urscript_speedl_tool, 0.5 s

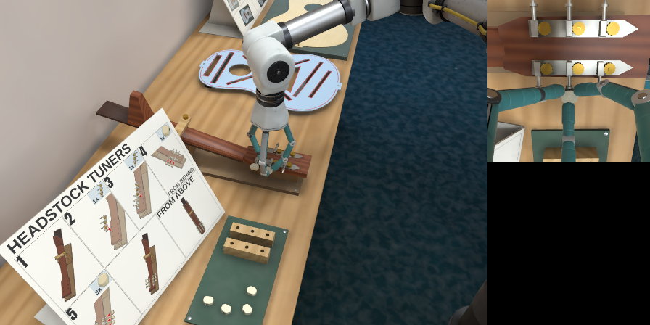R 60 742 753, 2 100 0, 69 -2 -73, 13, tips 0 -12 198, 11 7 199, -12 6 199. Base. Camera 1668, 0 69 72, 100 0 0

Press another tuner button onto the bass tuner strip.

speedl(in_tool([0.005, -0.001, 0.000, 0.00, 0.00, 0.00]), a=5)
rq_move(255)
set_thumb([0.000, -0.006, 0.002])
set_index([0.007, 0.005, 0.004])
set_middle([-0.007, 0.005, 0.004])
set_base([0.000, 0.000, 0.000])
